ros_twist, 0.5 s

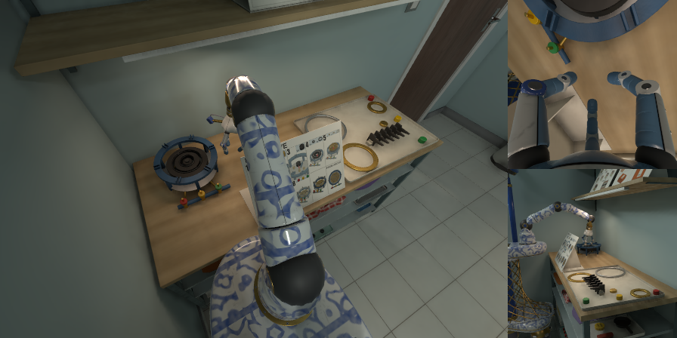R 608 -86 940, -14 22 -97, 50 -82 -26, 52, tips 0 -35 147, 29 17 146, -29 17 146. Base. Camera 7 117 1600, 55 -28 -79, -46 -89 0

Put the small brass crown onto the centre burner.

twist: {linear: {x: -0.018, y: -0.056, z: -0.080}, angular: {x: 0.00, y: 0.00, z: 0.00}}
gripper: {position: 0.050}
thumb: {thumb_x: 0.000, thumb_y: 0.002, thumb_z: 0.002}
index: {index_x: 0.002, index_y: -0.001, index_z: 0.002}
middle: {middle_x: -0.002, middle_y: 0.000, middle_z: 0.002}
cmd_vel: {linear: {x: 0.000, y: 0.000}, angular: {z: 0.000}}
